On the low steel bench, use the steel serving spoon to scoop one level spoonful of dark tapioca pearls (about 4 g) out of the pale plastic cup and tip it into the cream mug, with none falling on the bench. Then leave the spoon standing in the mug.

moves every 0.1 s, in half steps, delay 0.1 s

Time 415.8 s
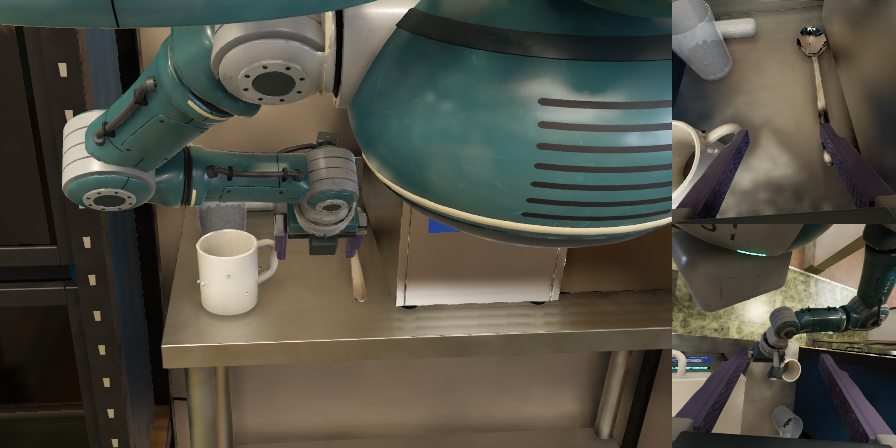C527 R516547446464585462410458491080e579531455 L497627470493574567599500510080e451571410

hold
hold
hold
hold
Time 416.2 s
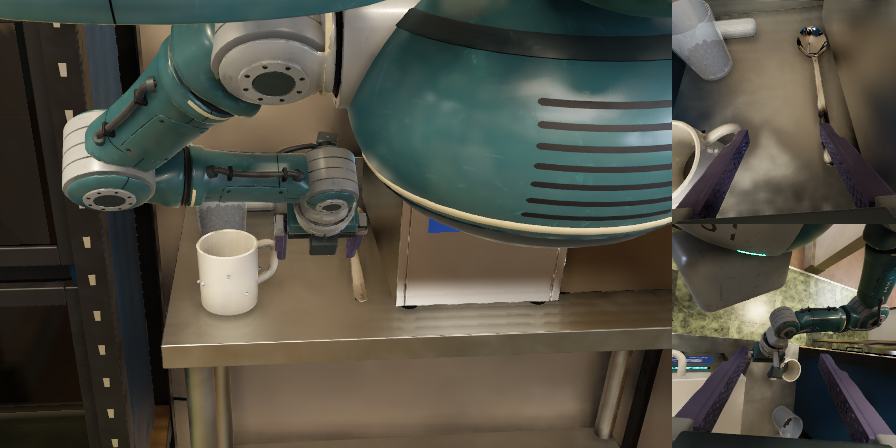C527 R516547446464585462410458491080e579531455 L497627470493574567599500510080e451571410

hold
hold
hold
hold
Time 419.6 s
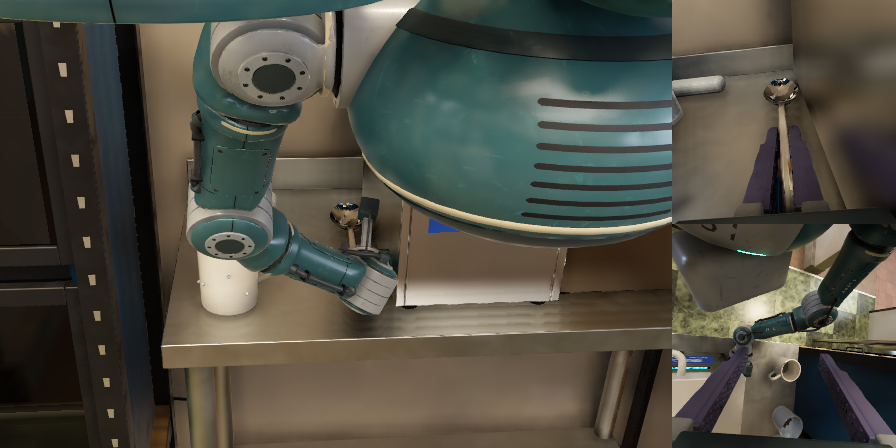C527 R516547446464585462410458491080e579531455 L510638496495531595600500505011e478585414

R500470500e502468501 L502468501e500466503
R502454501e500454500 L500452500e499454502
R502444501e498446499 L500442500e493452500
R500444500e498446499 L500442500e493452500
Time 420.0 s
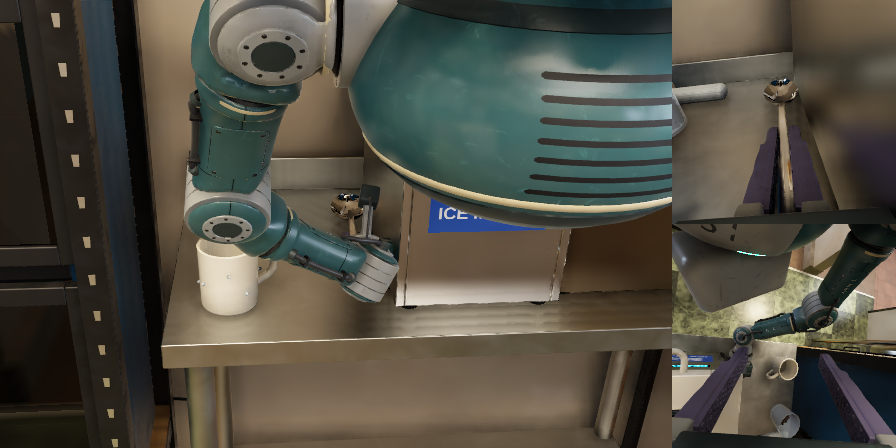C527 R516542446464585462410458491080e579526455 L511633496495532595600500505011e477579415

R500452500e498454499 L500452503e500456500
R500458500e500458500 L500458500e503458500
R500458500e500456500 L500456500e503456500
R500456500e500454500 L501454498e500454500
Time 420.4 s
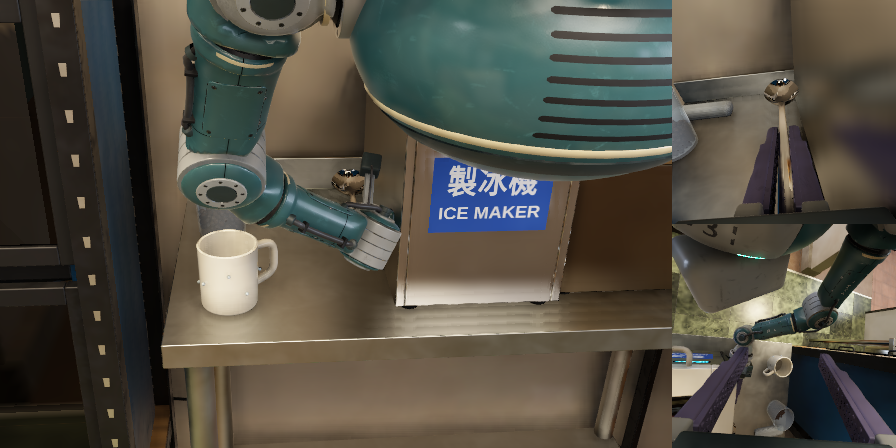C527 R516531446464585462410458491080e578516455 L511622496495532595600500505011e476570415

R500458500e500458500 L500458500e503456500
R500466500e502464501 L500466500e510458500
R500482500e502478501 L500482500e510472500
hold
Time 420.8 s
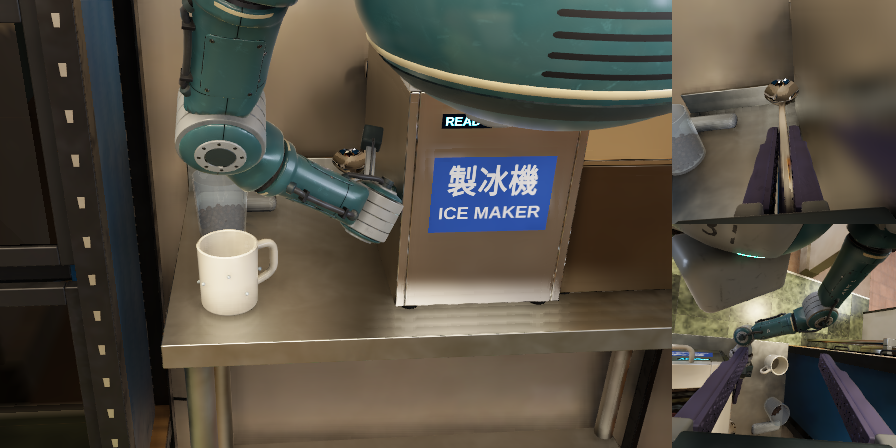C527 R516523446464585462410458491080e578507455 L510614496495532595600500505011e477561415

hold
hold
hold
hold
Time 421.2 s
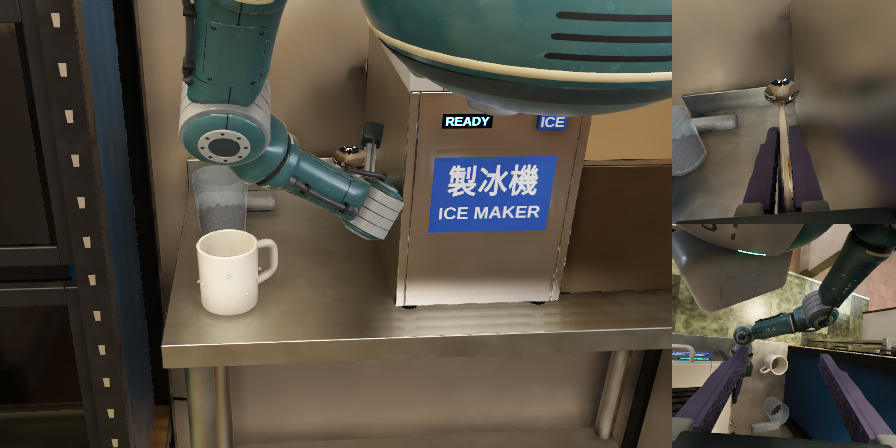C527 R516523446464585462410458491080e579506455 L511614495495532595600500505011e477559415

L493476500490498500500
L484452495477494500500
L476438492468492499500
L474442491467492497500
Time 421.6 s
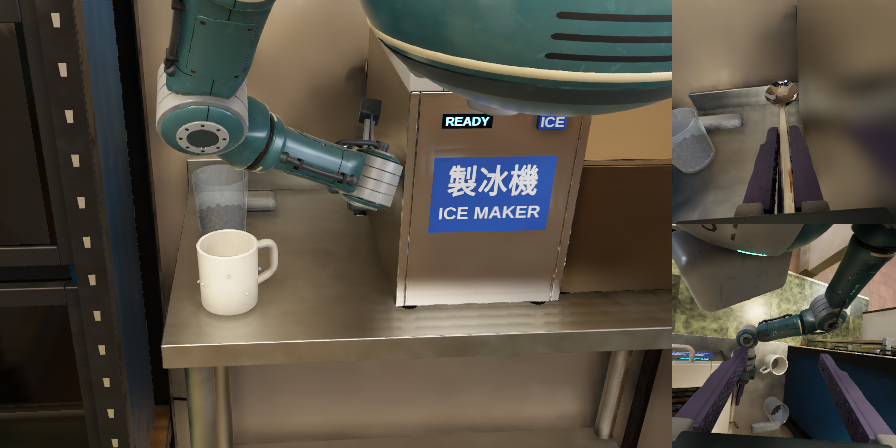C527 R516523446464585462410458491080e579506455 L508608495493541591600500508011e472557415

L470442493465492496500
L462444494465490496500
L458448493464488495500
L454454495464488495500
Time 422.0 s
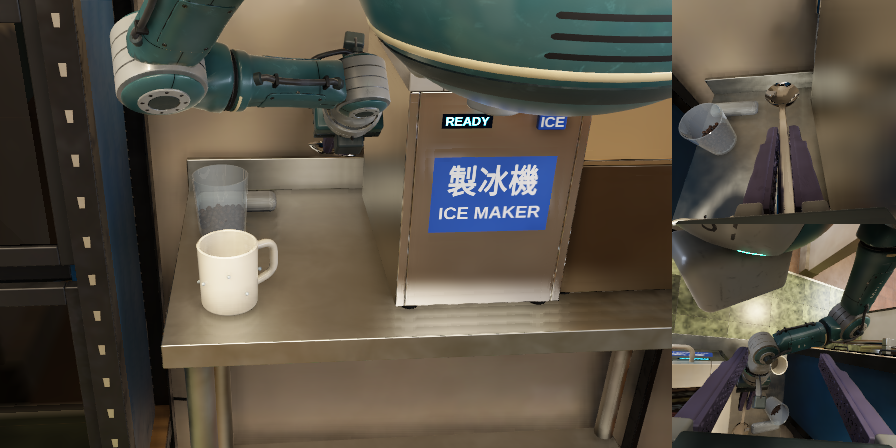C527 R516523446464585462410458491080e579506455 L502596493489563577599500514011e462549419

L450456497465488493500
L444458498465486493500
L442464497466486492500
L443470499466486492500
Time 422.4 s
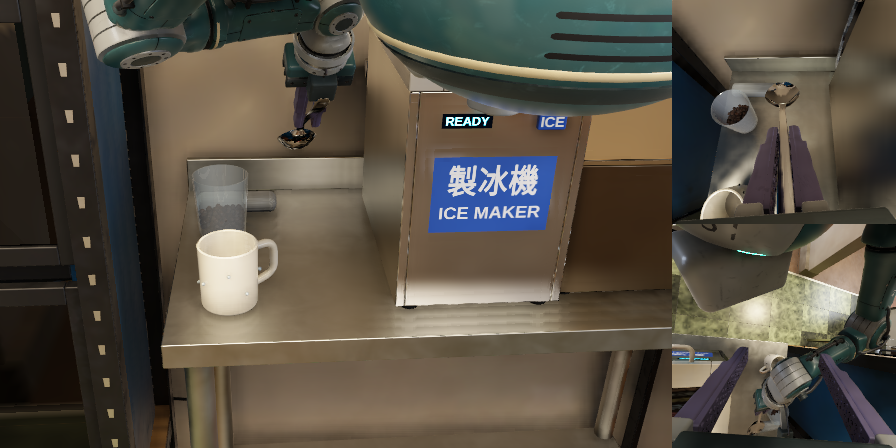C527 R516523446464585462410458491080e579506455 L492588492486580558597501522011e456540423

L439476501467486490500
L439478504466486489500
L437484507467486490500
L440490510468486489500
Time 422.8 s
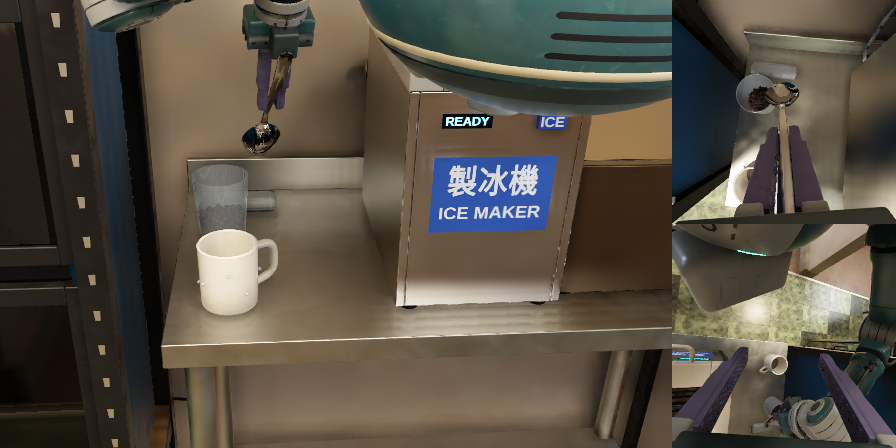C527 R516523446464585462410458491080e579506455 L479583493488593536595500531011e453532426

L440498513470484487500
L446502512471486488500
L466502509482492494500
L485502504494496498500
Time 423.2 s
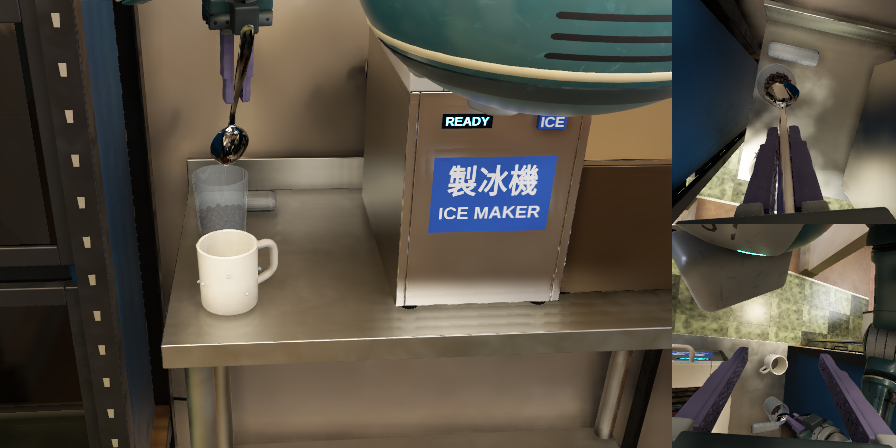C527 R516523446464585462410458491080e579506455 L468583495494599514592500540011e457527432

hold
L498500499
hold
L500500500498500499500
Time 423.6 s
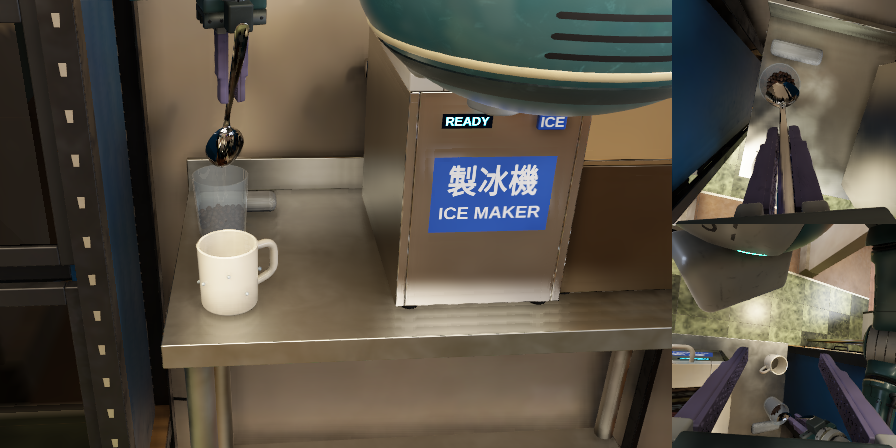C527 R516523446464585462410458491080e579506455 L467583495494599514591500541011e458526433

hold
hold
hold
L497526500502498501500
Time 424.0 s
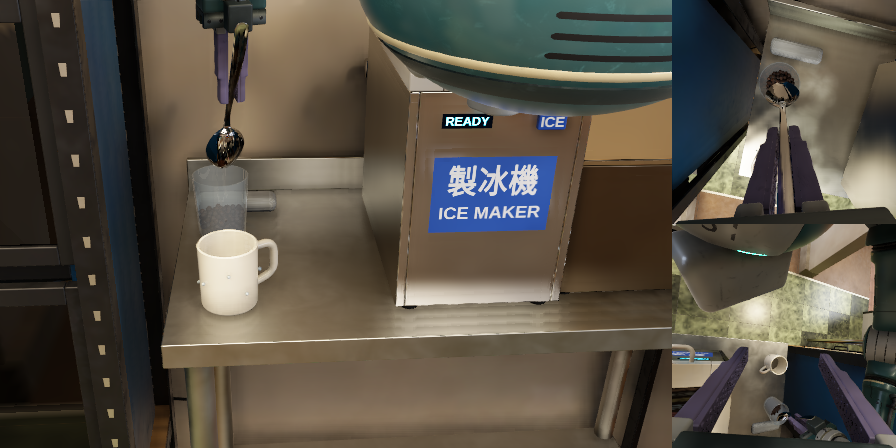C527 R516523446464585462410458491080e579506455 L468583495495599513591499541011e458526433

L496554502503498502500
L497570500505498504500
L498566503506498505500
L498558503
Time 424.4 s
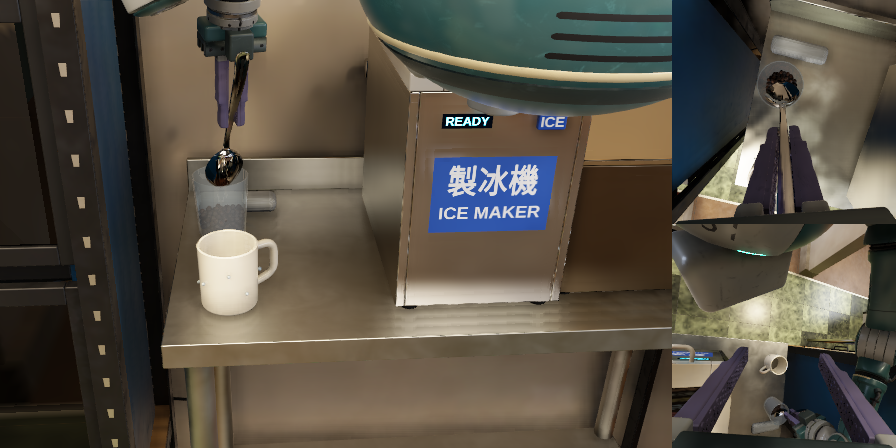C527 R516523446464585462410458491080e579506455 L467593495493599515591500542011e459530432

L498552503502498501500
L498540503
L498532503
L498526503502500501500
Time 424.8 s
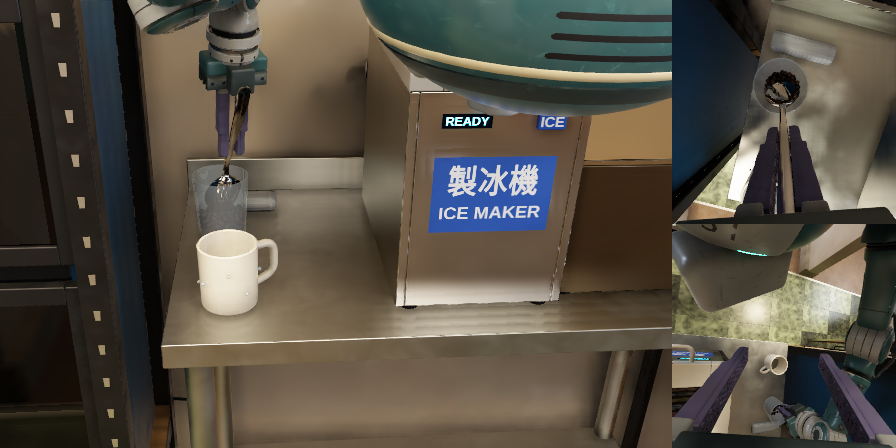C527 R516522446464585462410458491080e579506455 L466603496492598516590500543011e462534432

L496524505503500502500
L497520508506500502500
L498516506509500504500
L500510500514500508500
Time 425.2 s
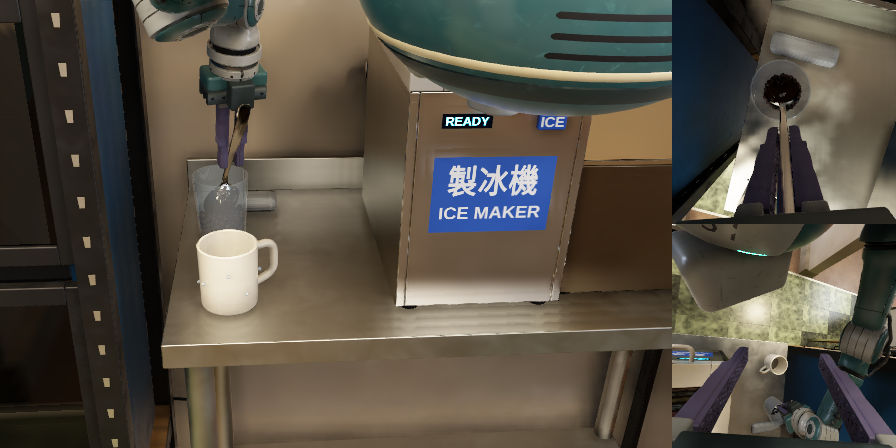C527 R516523446464585462410458491080e579506455 L466607497491598519590500543011e464536432

L503506492520500510500
L505500486523500510500
L508494483523500510500
L509492482522500511500
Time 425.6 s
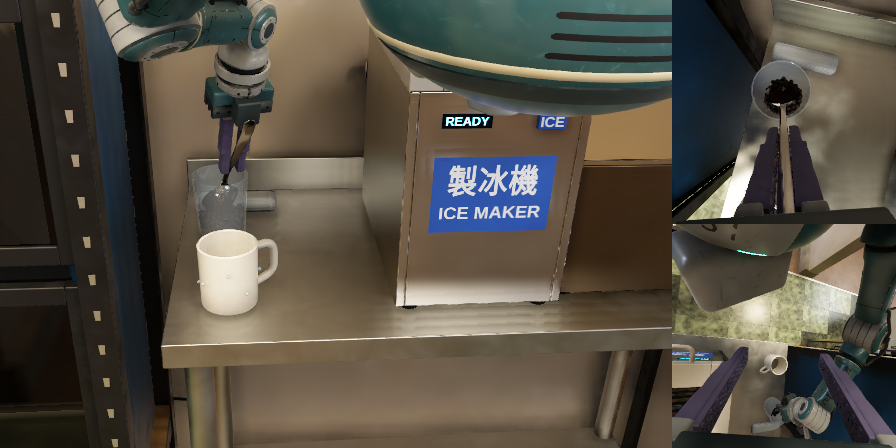C527 R516523446464585462410458491080e579506455 L467608495484593533590500543011e459539426

L508492483522500511500
L508494483522500511500
L509494484524500511500
L509492484522500511500
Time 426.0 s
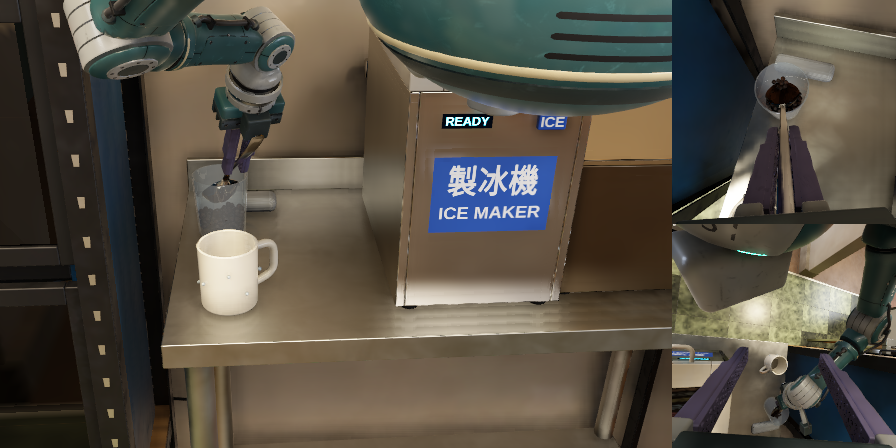C527 R516522446464585462410458491080e579506455 L468606492477585546590501543011e454542419

L506490485518500509500
L507488488515500506500
L506488485512500507500
L508490483512500507500
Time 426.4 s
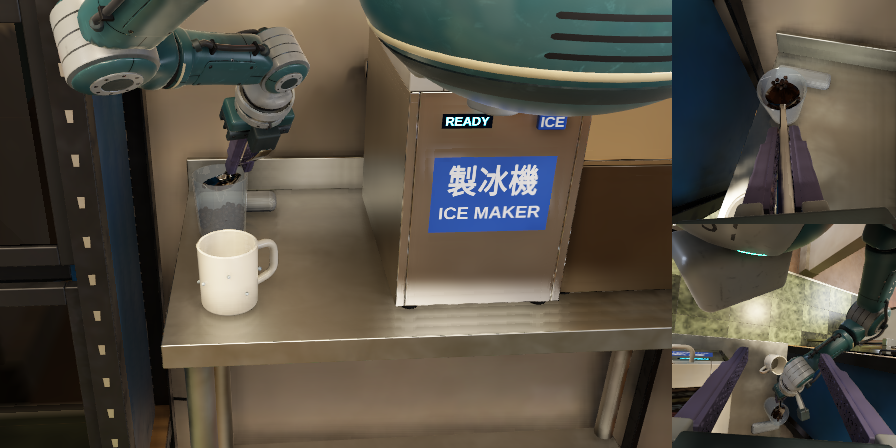C527 R516522446464585462410458491080e579506455 L470605489472577557590501543011e452544414

L509494482514500508500
L510498480518502509500
L510504480523500512500
L507508480528500513500
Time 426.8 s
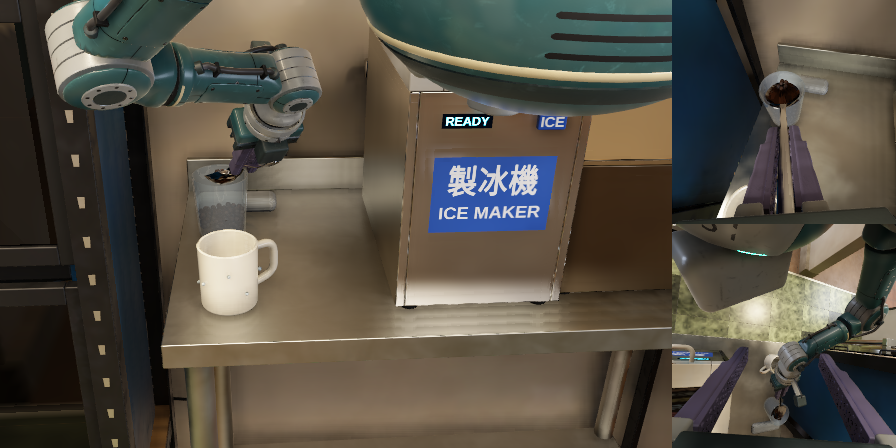C527 R516522446464585462410458491080e579506455 L472603485468569565590501543011e451546411

L509512482532500514500
L508514483531500516500
L508518486532500517500
L506520492535500517500e537532491
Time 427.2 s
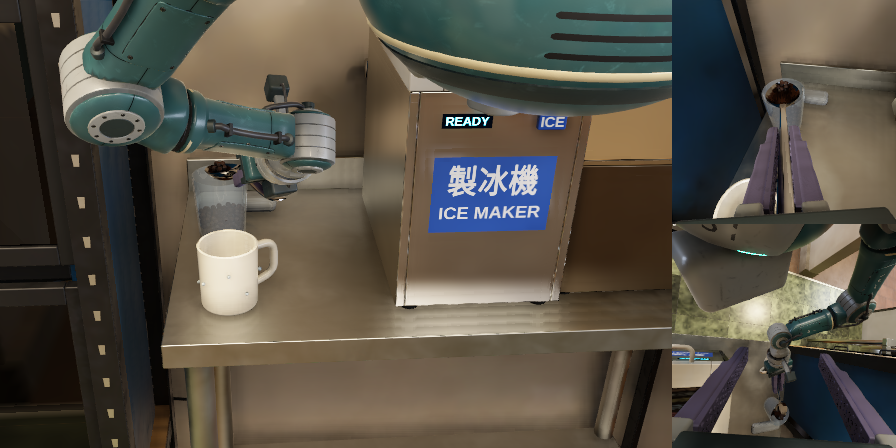C527 R516523446464585462410458491080e579506455 L473606481462550578590501544011e454552406

L502524494535500517500
L501526498534500518500
L500528500531500516500
L502518501520502510500
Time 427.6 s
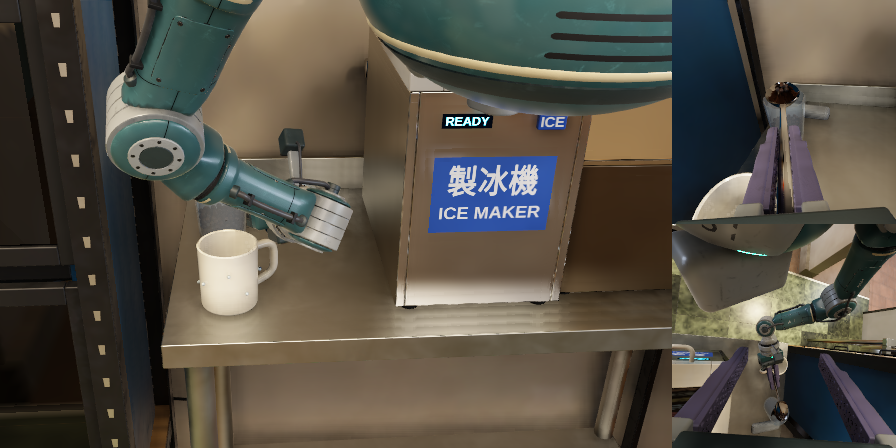C527 R516523446464585462410458491080e579506455 L474611480457525587590501544011e464559404

hold
hold
hold
hold
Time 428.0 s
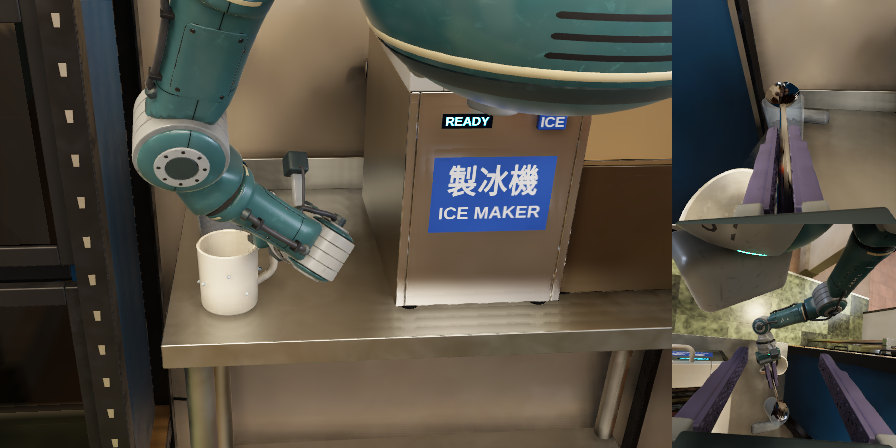C527 R516522446464585462410458491080e579506455 L474613480457519588590501543011e469561404

hold
hold
hold
L500500500502500501500
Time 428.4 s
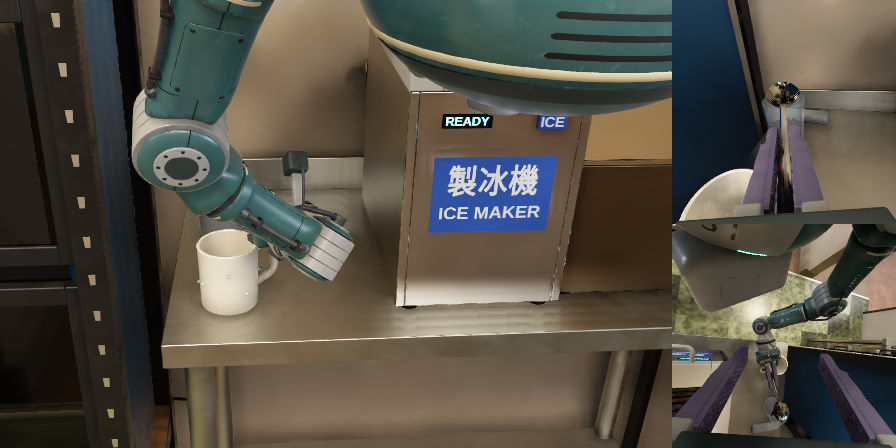C527 R516523446464585462410458491080e579506455 L474613481457519588590501543011e469561404

hold
hold
hold
hold
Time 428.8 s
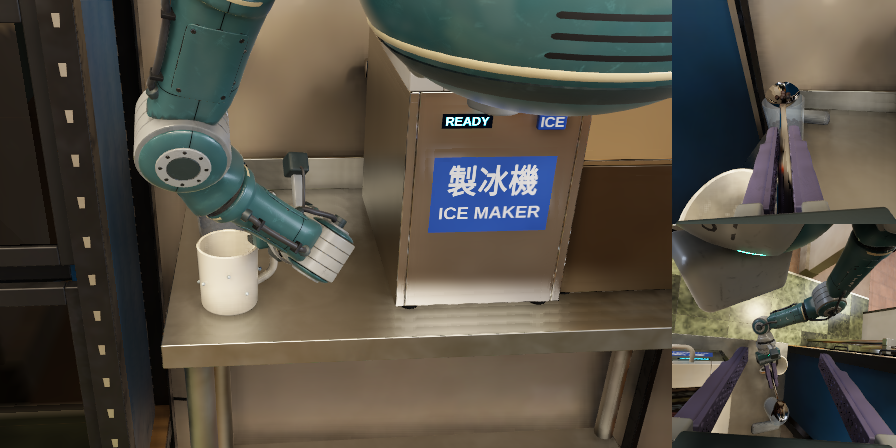C527 R516523446464585462410458491080e579506455 L474613480457518588590502543011e469562404

hold
hold
hold
hold
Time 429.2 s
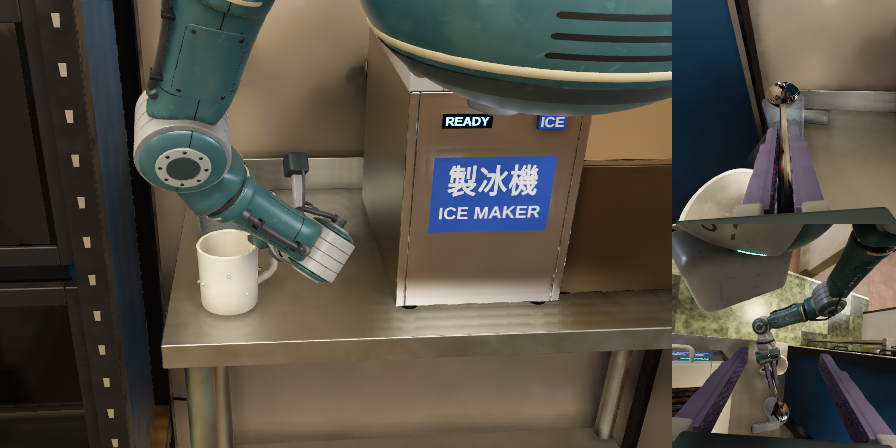C527 R516523446464585462410458491080e579506455 L474613480457518588590502543011e469562404

L498486499488498493500
L500474497474498485500
L497464500466498482500
L497466500466500482500
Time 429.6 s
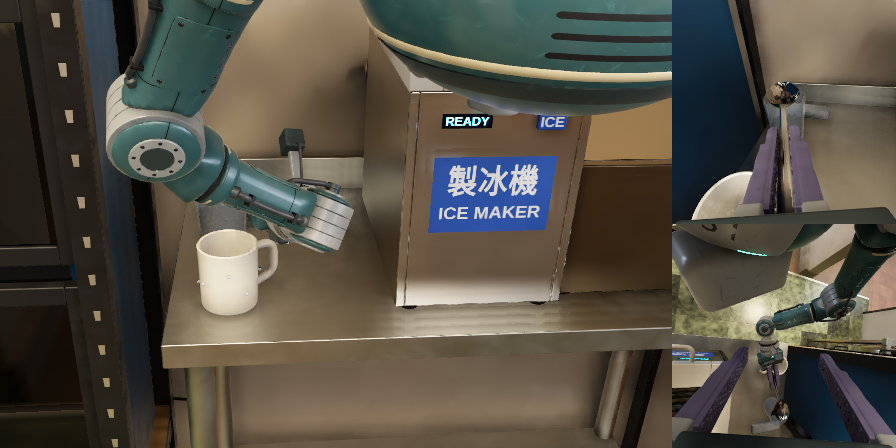C527 R516522446464585462410458491080e579506455 L474610480458532585590501544011e464559404

L499464504466500482500
L498466506466500482500
L497468510468500483500
L494470511468500483500
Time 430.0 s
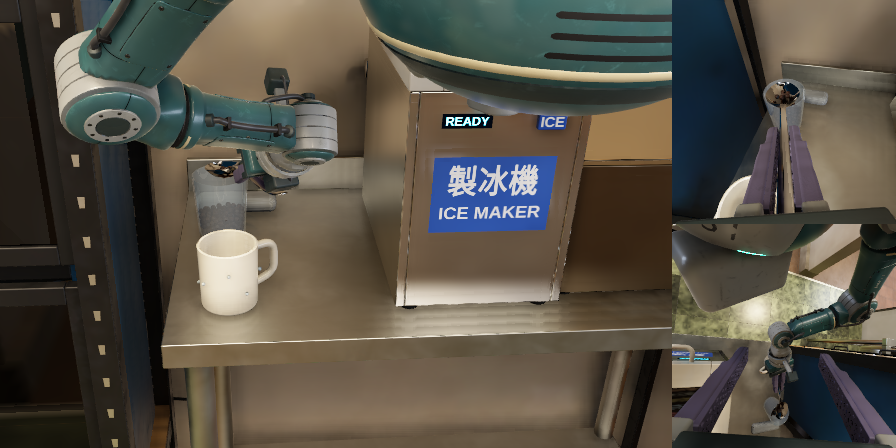C527 R516523446464585462410458491080e579506455 L473603481463557574590500544011e454551405

L492472514465500483500
L491472516465500483500
L491472518465500483500
L490474520466500482500
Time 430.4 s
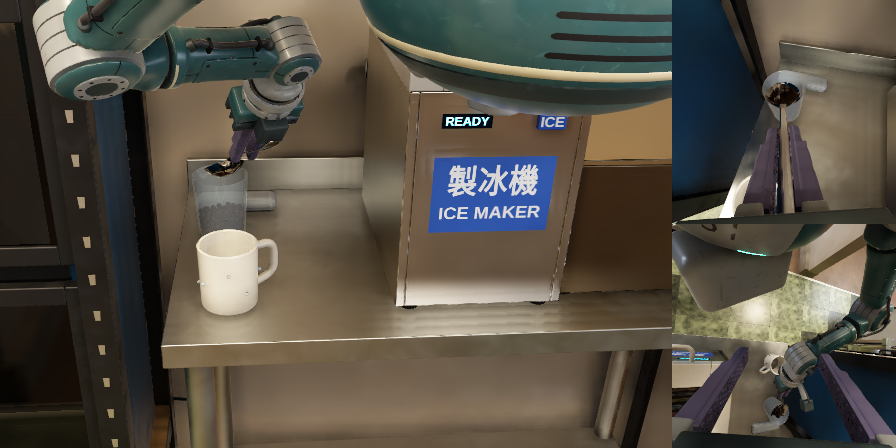C527 R516523446464585462410458491080e579506455 L472597484471577558590501544011e449544411

L490478523466500482500
L488480526465500483500
L487480528465500483500
L486480532466500482500
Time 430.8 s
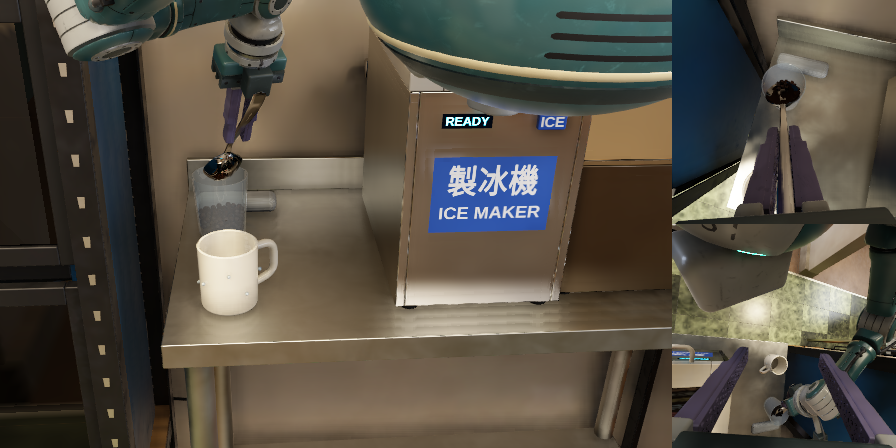C527 R516523446464585462410458491080e579506455 L469593489481591536590501544011e450537419

L486488532468500483500
L487496530472500487500
L491504518483500492500
L494510508
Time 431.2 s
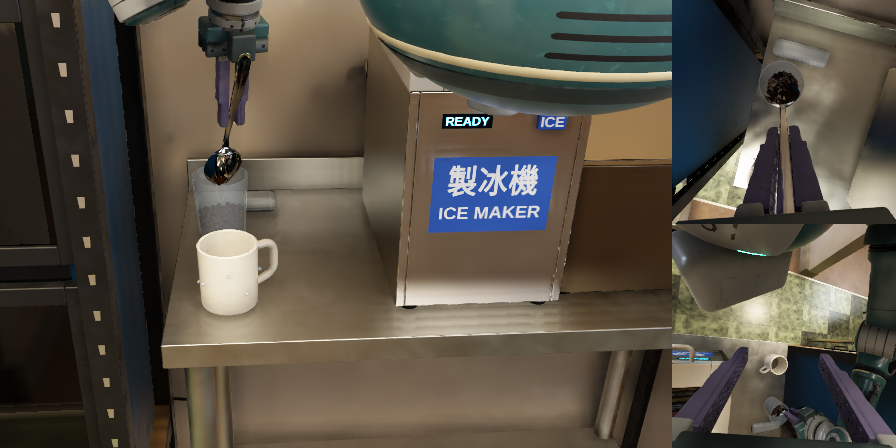C527 R516522446464585462410458491080e579506455 L467591495492598516590500544011e458531430

L495518504
L498524503503500502500
L498538503
L498546503503500502500
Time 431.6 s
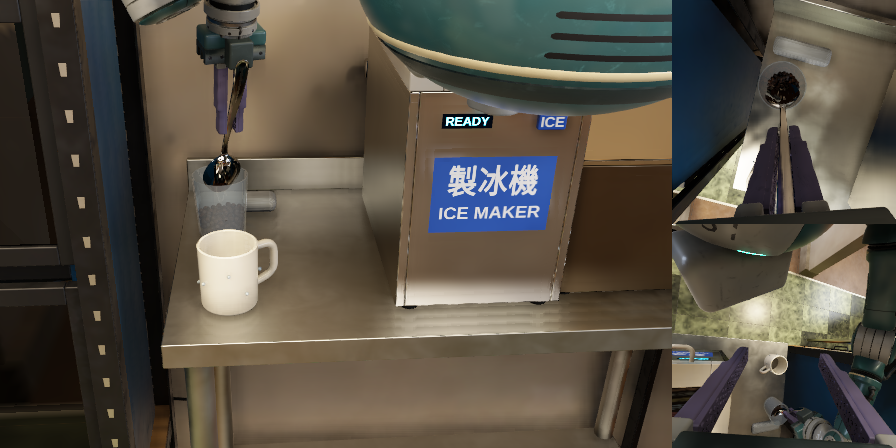C527 R516522446464585462410458491080e579506455 L466595496492598516590500544011e460532432

L496546505
L498538503
L498532503
L498526503502498501500
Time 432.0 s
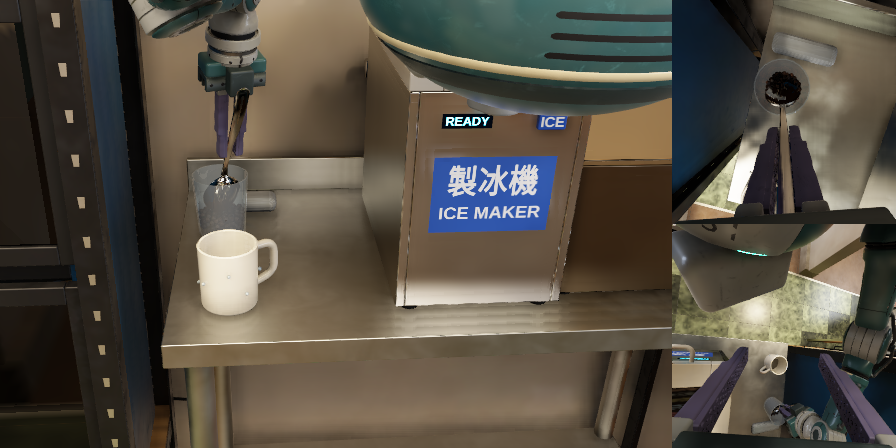C527 R516522446464585462410458491080e579506455 L466603496492598517590500544011e463535432

L499516502
L500506500500500500500
hold
hold
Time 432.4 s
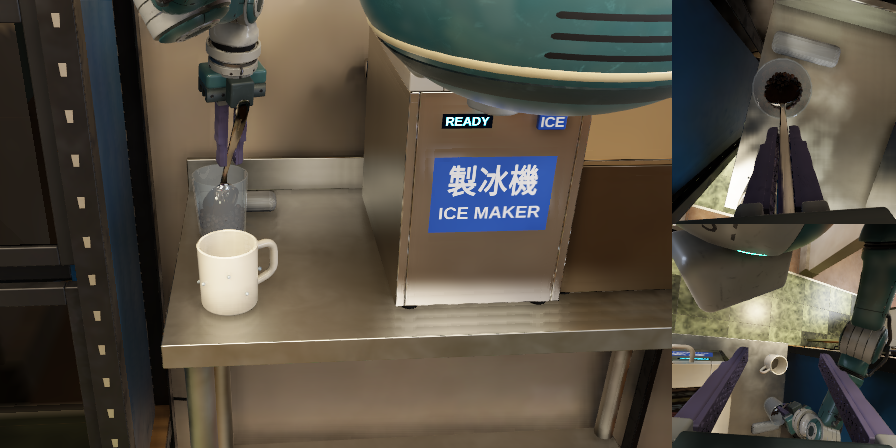C527 R516522446464585462410458491080e579506455 L466606497491598517590500544011e465536432

hold
hold
hold
hold
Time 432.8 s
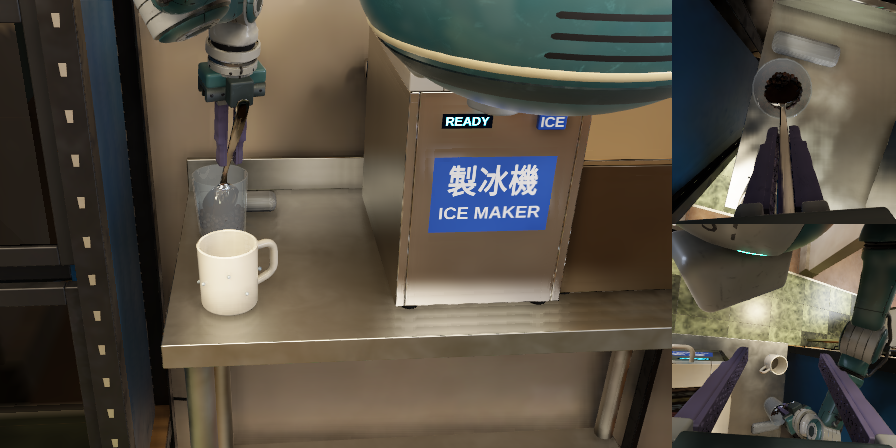C527 R516523446464585462410458491080e579506455 L466606497491598517590500544011e465536432

L498508503503500500500
L498514506508500503500
L498516503512500507500
L501510498516500509500
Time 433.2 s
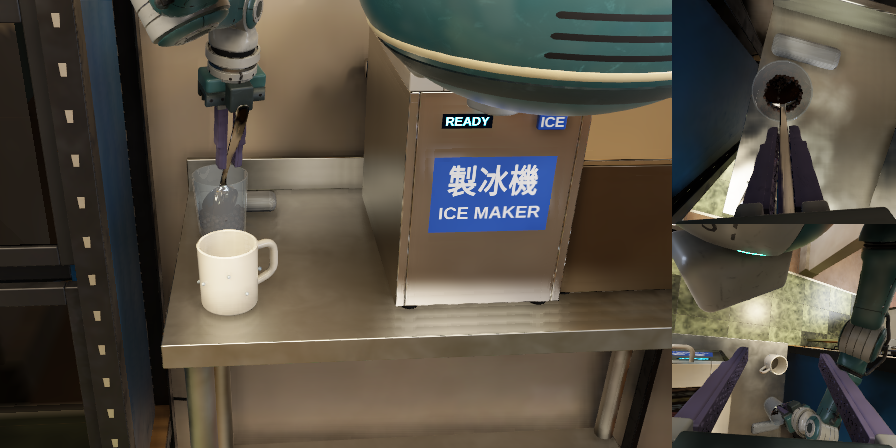C527 R516522446464585462410458491080e579506455 L465608498490597521590500544011e465537432

L502502491520500510500
L505496486520500510500
L508492483523500510500
L509490484523500510500
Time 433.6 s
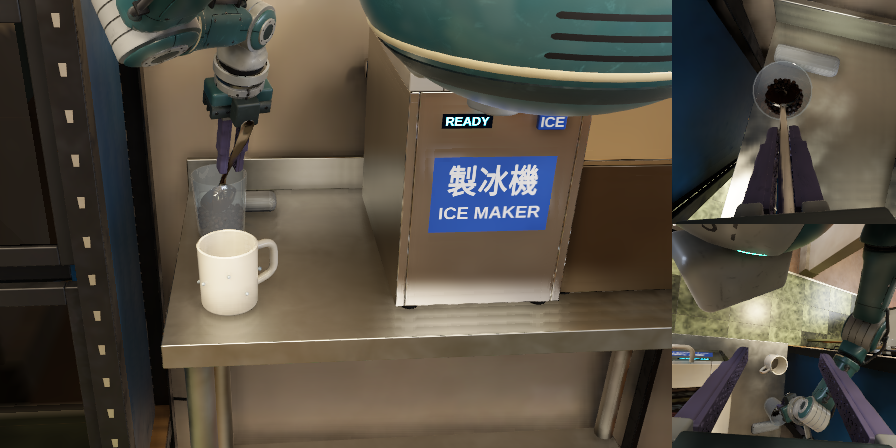C527 R516523446464585462410458491080e579506455 L466608496483593533590500544011e459540425

L510492483522500511500
L509492484523500512500
L510494483524500511500
L508492483524500511500
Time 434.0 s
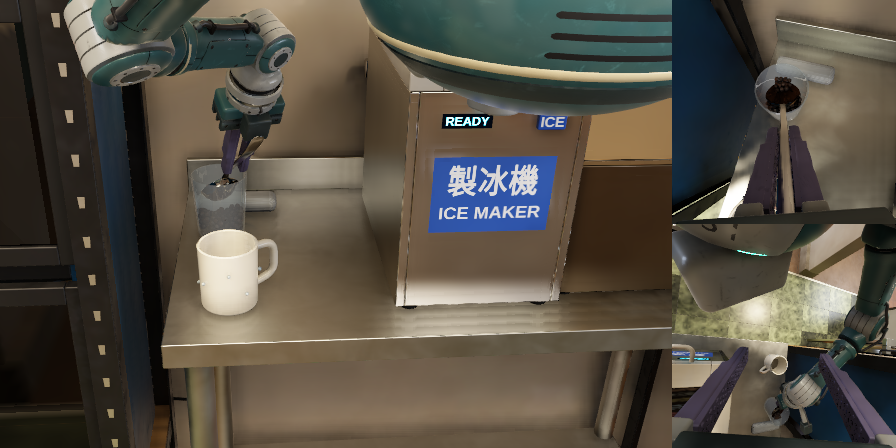C527 R516522446464585462410458491080e579506455 L468606492476584548590500544011e454543418

L506490485518500509500
L506488485514500508500
L508488483511500506500
L509492482512500507500
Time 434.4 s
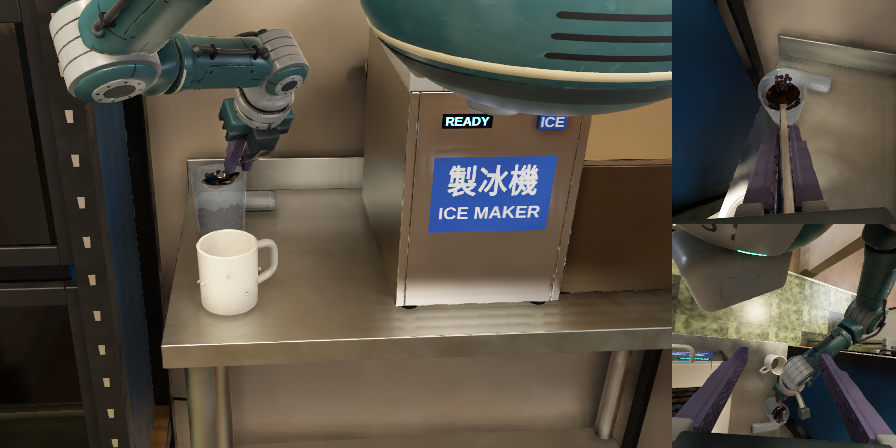C527 R516522446464585462410458491080e579506455 L470604489471576558590500544011e452545413

L509496482518500509500
L510502480523500512500
L510506480528500513500
L510510480531500516500
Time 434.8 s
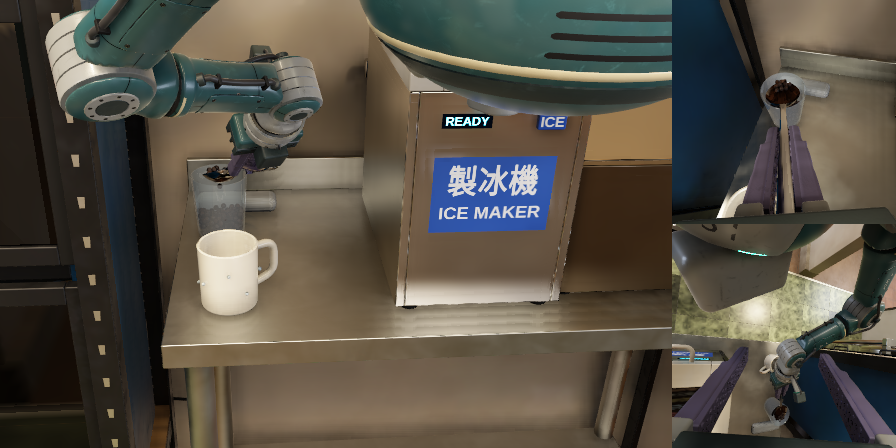C527 R516522446464585462410458491080e579506455 L471604485466566568590500544011e452548409

L508514483532500517500
L506516485532500517500
L504520491535500517500
L505524494535500517500
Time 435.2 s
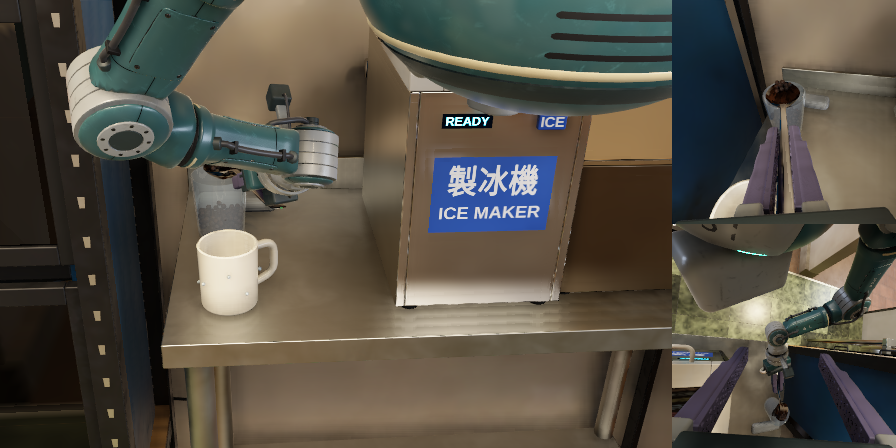C527 R516522446464585462410458491080e579506455 L473607481460545580590500544011e456554404

L504530498535500517500
L502528501532500517500
L502518501522500511500
L500506500
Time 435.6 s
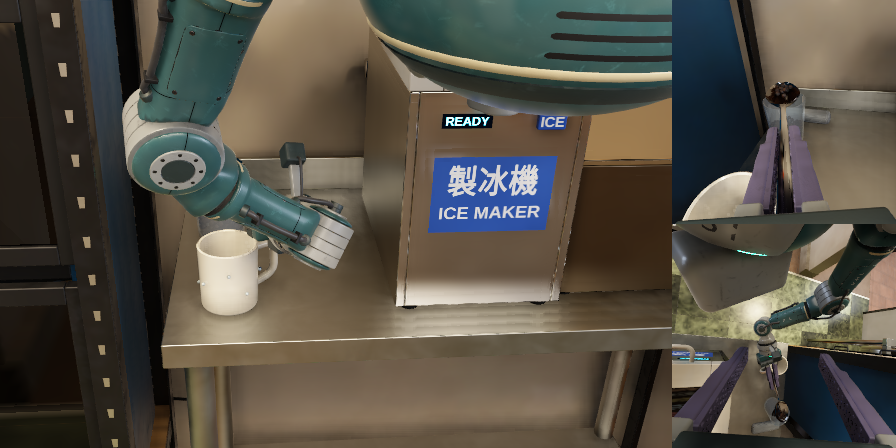C527 R516523446464585462410458491080e579506455 L474613481456520588590500544011e468561403

L497500500502500501500
hold
hold
hold
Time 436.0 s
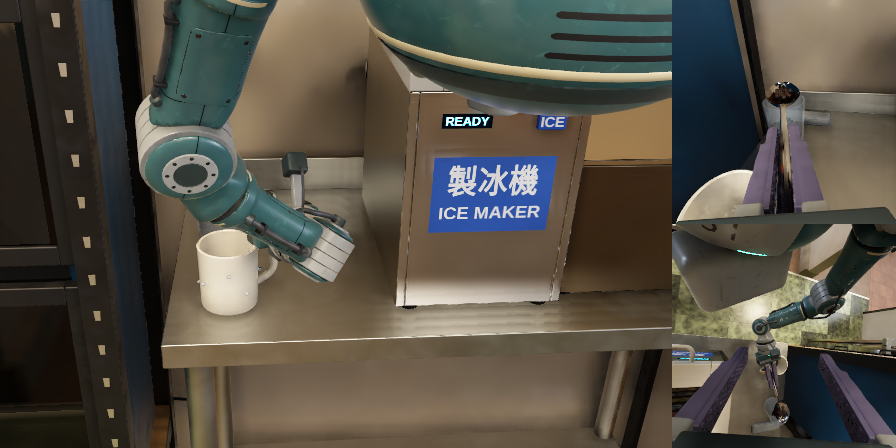C527 R516523446464585462410458491080e579506455 L474613481456518588590500544011e470562403

hold
hold
hold
hold
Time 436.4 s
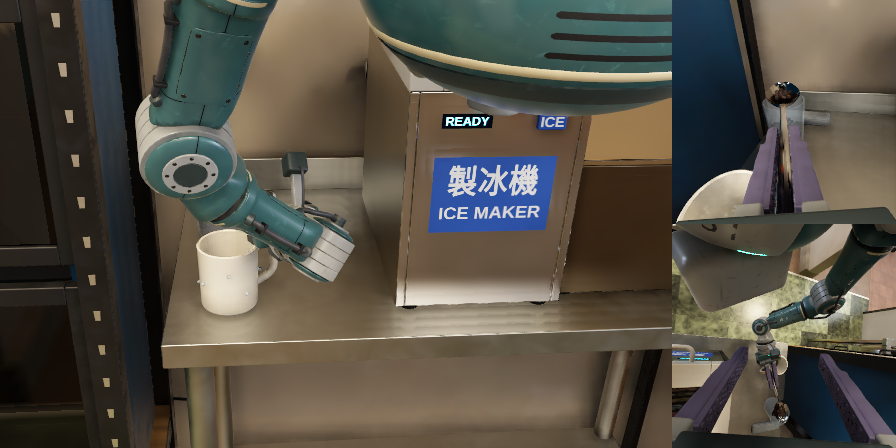C527 R516523446464585462410458491080e579506455 L474613481456518588590500544011e470562403

hold
hold
R500496500
R500490500e500490500 L500502500e508490506
R500482500e500482500 Le518484509
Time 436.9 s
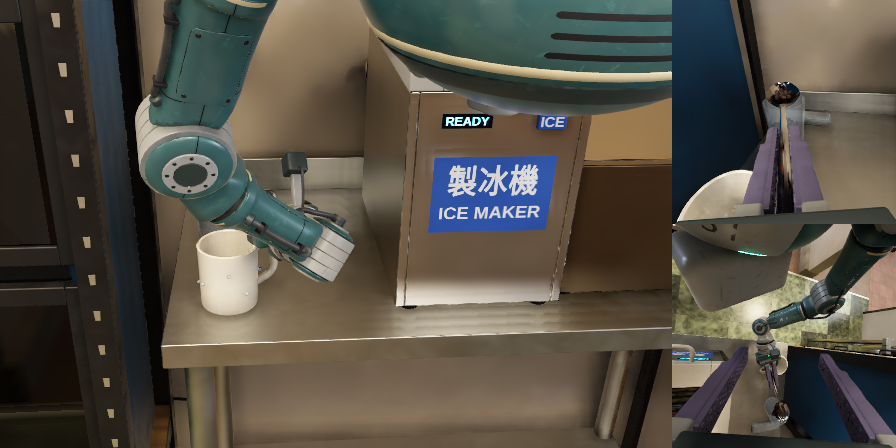C527 R516522446464585462410458491080e579506455 L474613481456518588590500544011e470562403

R500476500e500474500 Le527478508
R500472500e500470500 Le532478504
R500468500e500468500 Le538476506
R500468500e500468500 L500500500e542474507
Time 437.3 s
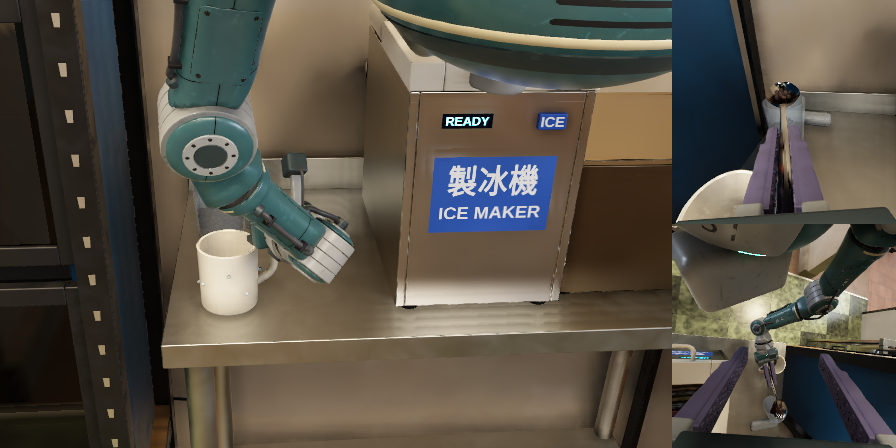C527 R516517446464585462410458491080e579501455 L474613481456518588590500544011e475559404

R500470500e500470500 Le547476508
R500474500e500474500 Le547478508
R500480500e500480500 L500500500e541482506
R500488500 L500498500e528488503
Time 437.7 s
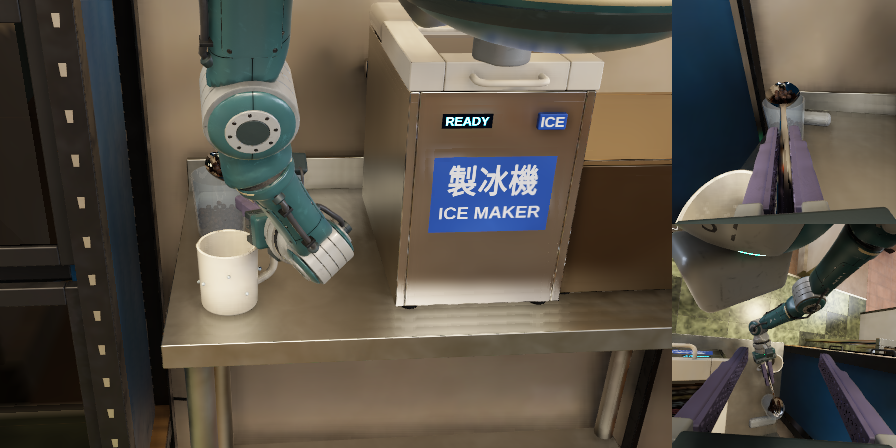C527 R516511446464585462410458491080e579495455 L474613481457518588590500544011e484554406

hold
hold
hold
hold
L502498481500502500500
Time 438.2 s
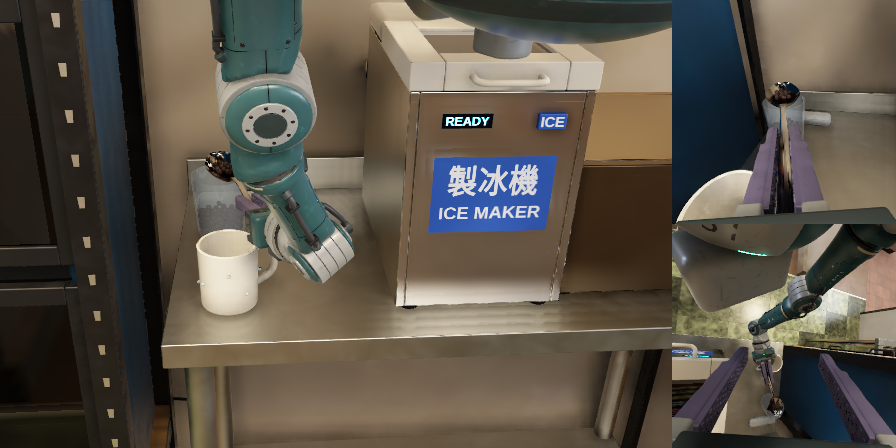C527 R516510446464585462410458491080e579494455 L474613481456518588590500544011e487553406

L503496460498504499500
L504492435496506499500
L507490425496508499500
L509490419494508498500
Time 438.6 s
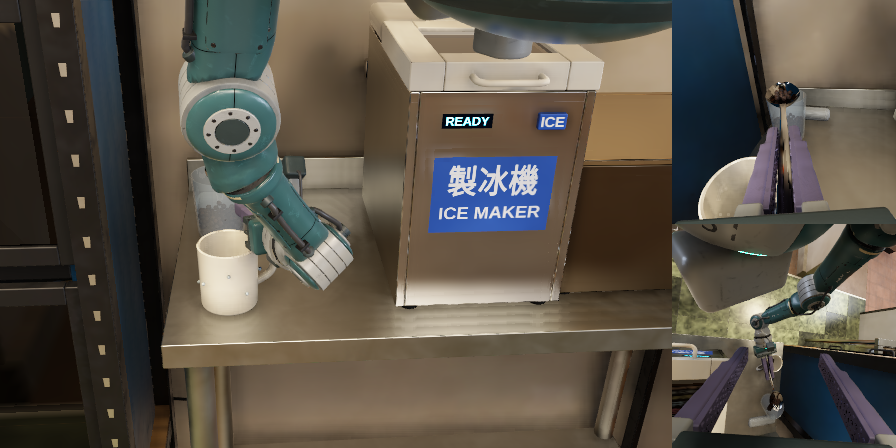C527 R516510446464585462410458491080e579494455 L474612474458520589591500542011e478553401

L508492416495508496500
L507494418495508496500
L508498416497508498500
L510498417496508499500
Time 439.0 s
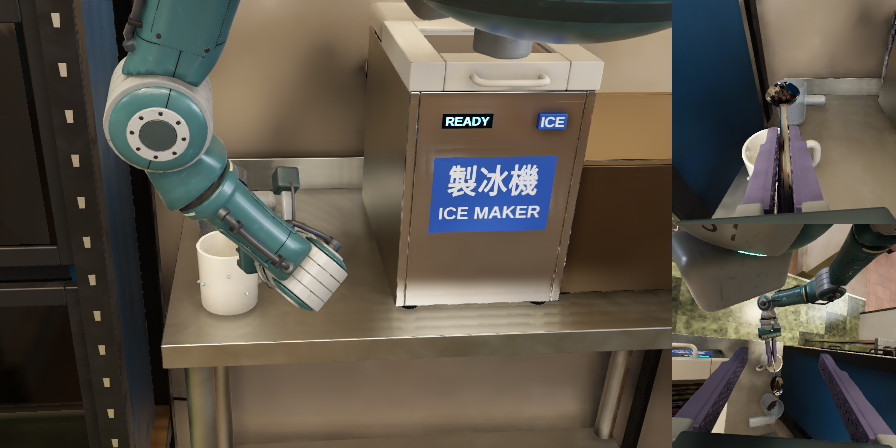C527 R516510446464585462410458491080e579494455 L476611457464525590593500537011e467551391

L509500419494508498500
L507502420494508498500
L506502422494508498500e486490472
L507504435497508498500
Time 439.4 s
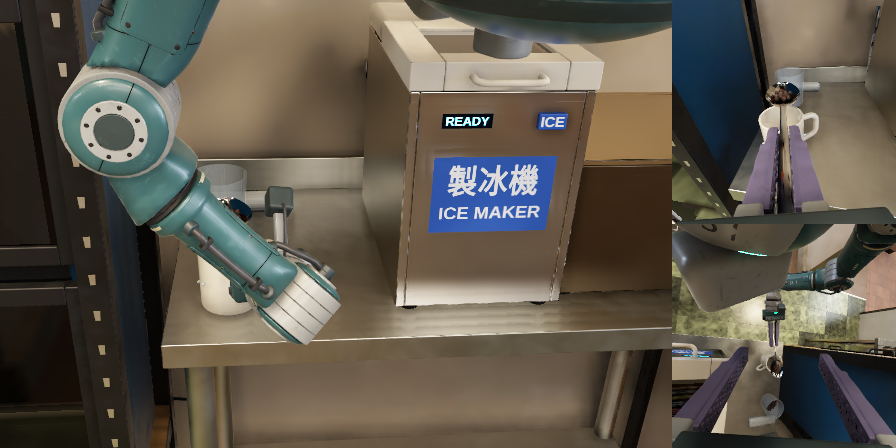C527 R516510446464585462410458491080e579494455 L477611440470529591595500532011e462549383

L503502450497506498500
L502502471
hold
L500500500
